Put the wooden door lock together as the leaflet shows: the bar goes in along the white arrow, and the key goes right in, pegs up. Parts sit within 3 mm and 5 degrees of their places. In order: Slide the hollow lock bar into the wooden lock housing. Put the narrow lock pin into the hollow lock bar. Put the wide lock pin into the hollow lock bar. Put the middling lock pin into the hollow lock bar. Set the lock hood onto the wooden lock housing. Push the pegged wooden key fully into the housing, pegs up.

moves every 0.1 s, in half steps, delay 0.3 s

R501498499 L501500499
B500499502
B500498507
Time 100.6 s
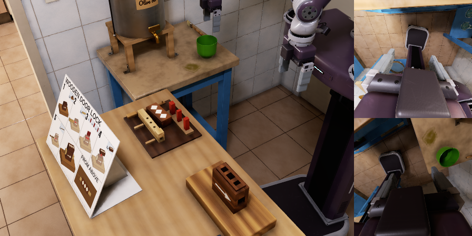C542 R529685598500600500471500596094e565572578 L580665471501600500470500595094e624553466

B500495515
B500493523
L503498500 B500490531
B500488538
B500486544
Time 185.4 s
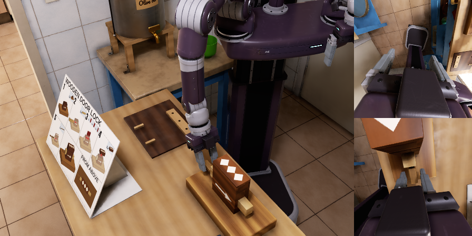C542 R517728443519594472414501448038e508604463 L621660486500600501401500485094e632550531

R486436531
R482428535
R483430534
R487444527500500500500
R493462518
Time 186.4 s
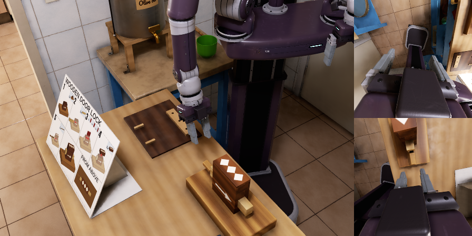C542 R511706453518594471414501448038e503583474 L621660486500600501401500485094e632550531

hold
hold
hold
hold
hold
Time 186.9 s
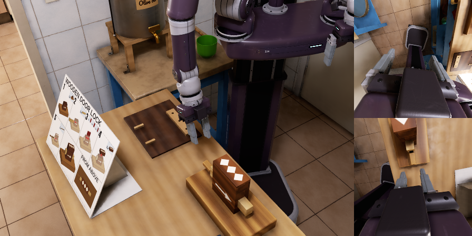C542 R511706453518594471414501448038e503583474 L621660486500600501401500485094e632550531

hold
hold
hold
hold
hold
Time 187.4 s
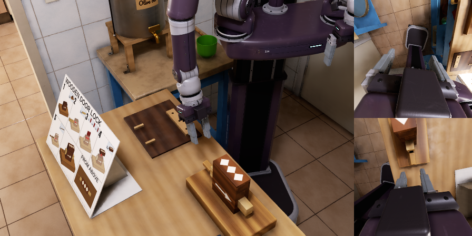C542 R511706453518594471414501448038e503583474 L621660486500600501401500485094e632550531

done
